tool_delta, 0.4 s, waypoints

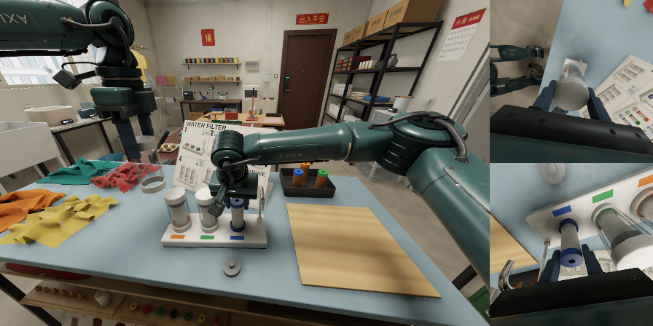R -21 317 355, 4 94 35, -99 0 11, 39. L -226 135 336, 0 100 -1, -2 1 100, 55. Base. Head -5 28. Camera 432, 0 46 89, 100 0 0

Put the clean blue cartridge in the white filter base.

R500500501500500500524 L500500500500500500490 B500500500
